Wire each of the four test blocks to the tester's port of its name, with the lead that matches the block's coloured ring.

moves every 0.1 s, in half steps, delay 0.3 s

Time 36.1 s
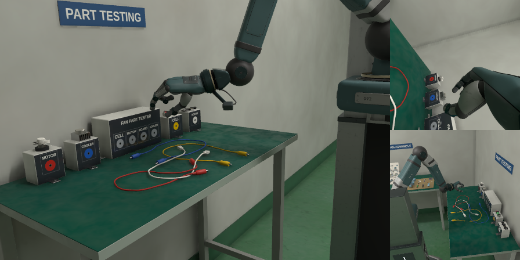C513 R470540489437571532423449461011t516528623i516564624m506543573e561435487

B494500496
B481500487
B465501476
B454501469
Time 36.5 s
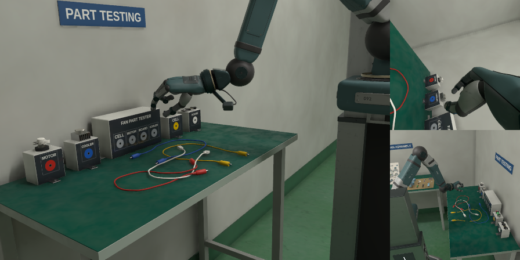C513 R470540489437571532423449461016t515525625i515569626m506544574e562435487

R503498503 B449501467
B453501469
B462501474
B477501484
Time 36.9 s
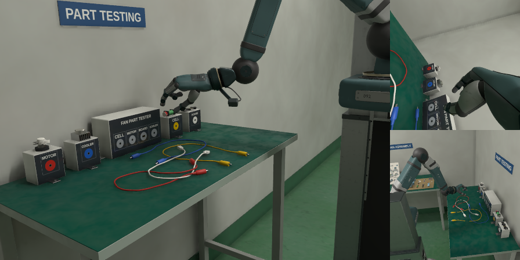C513 R479540514439571536421449467018t515524625i515570626m506544574e572435508

R497502494 B491500496
B495500508
B489500519
B481500529
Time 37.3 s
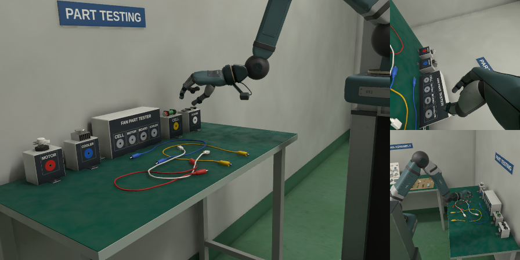C513 R489540536442571540419449473018t515524625i515570626m506544574e579435520

B473499539
R501500499 B467499548
B462498555
B457498562
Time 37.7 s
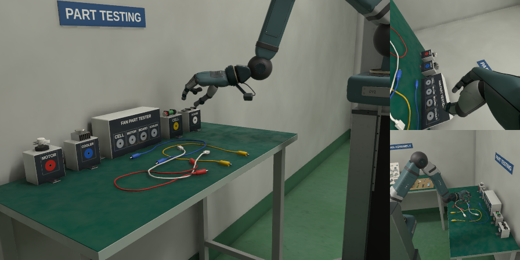C513 R492540530439571536421449467018t515524625i515570626m506544574e584435520

R500498500 B453497568
R500500500 B449497573
R500500497 B447496576
R500500500500500500500 B445496578
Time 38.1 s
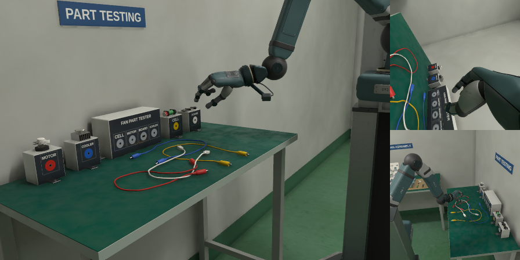C513 R504540517434571525428449454018t515524625i515570626m506544574e596435524

B445496578
B446496577
B447496576
B449496572
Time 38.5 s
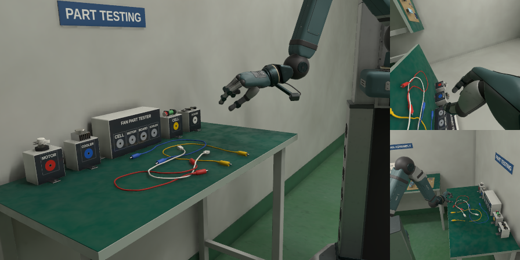C513 R522540503430571509441449438018t515524625i515570626m506544574e611435532

B453497566
B457497560
B462497554
B468498545
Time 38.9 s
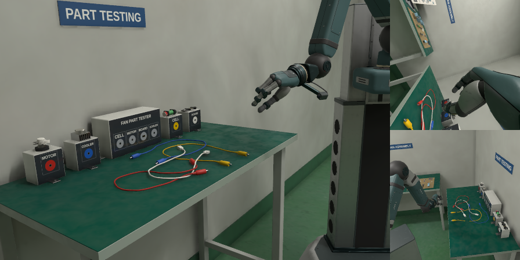C513 R543540494430571492457449426018t515524625i515570626m506544574e623435542

B474498535
R499502499 B481499526
B488499516
R497500500 B495499507
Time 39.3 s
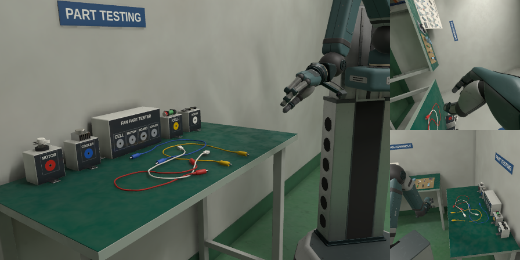C513 R559540491432571481469449420018t515524625i515570626m506544574e629435550

B499499496
B501499482
B500499466
R499500501500500500500 B500499453
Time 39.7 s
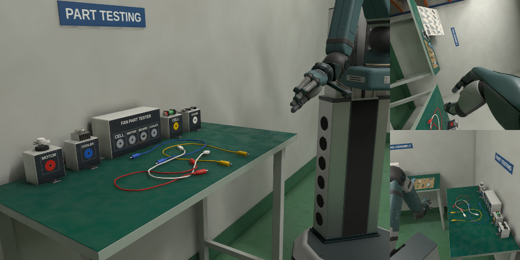C513 R561540491432571480471449419018t515524625i515570626m506544574e629435552

B500499441
R499500501 B500499434
B500499430
B500499429
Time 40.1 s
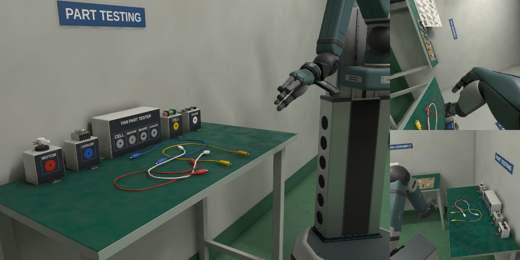C513 R549540504430571487462449423018t515524625i515570626m506544574e622435558

B500499432
B499499439
B499499449
B499499461
